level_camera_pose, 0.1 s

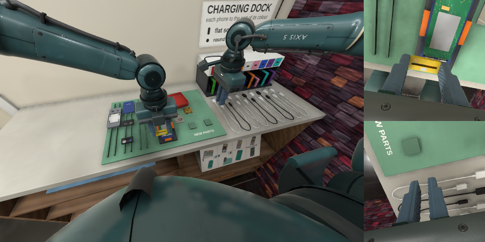R 147 287 370, 0 100 1, -27 -1 96, 12. L -72 333 259, 0 100 0, 96 0 27, 41. Base. Head -15 47. Camera 395, 0 74 68, 100 0 0
R537572343500600501473499596012 L482583315500600500596500527041 B500500500 E500500

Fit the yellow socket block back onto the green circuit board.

L483583316501600500596499527031
